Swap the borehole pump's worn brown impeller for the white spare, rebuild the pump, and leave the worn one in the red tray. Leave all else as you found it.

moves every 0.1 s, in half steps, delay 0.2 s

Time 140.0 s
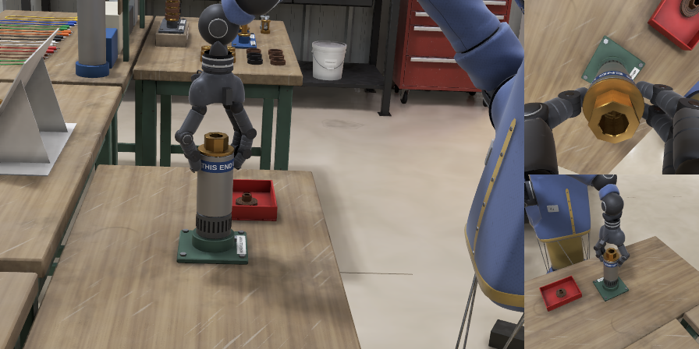C520 R483646650500600499594500534060t500459676i515542678m485542678e556522731

R502498498500602498500e468532519
R502498498500602500500
R502498498500602500500
R502498498500598500500
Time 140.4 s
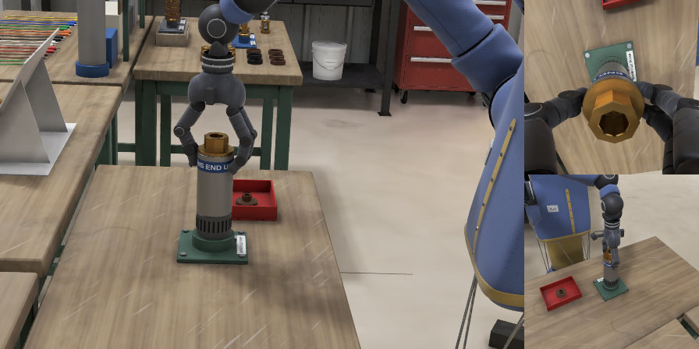C520 R483646650500600500591500459060t500459676i515542678m485542678e549528737

R502498498500590500500e482524510
R502498496500588500500e490514504
R502498496500594498500
R502498496500598498500e476530514
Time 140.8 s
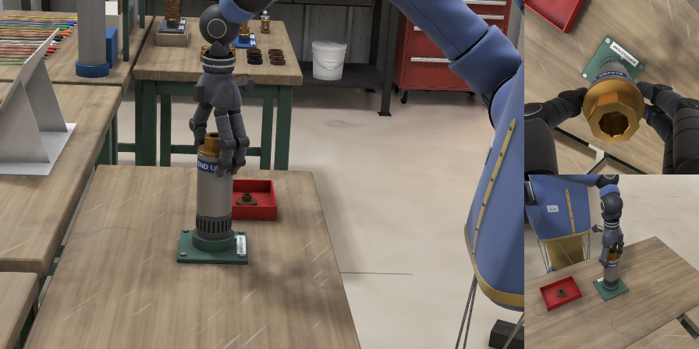C520 R483646650499600500543500409060t500459676i515541678m485542678e545534740

R502498498500598500500
R502498496500596502500e486520508
R502498496500590500500e500502498
R502498496500578500500e510484490
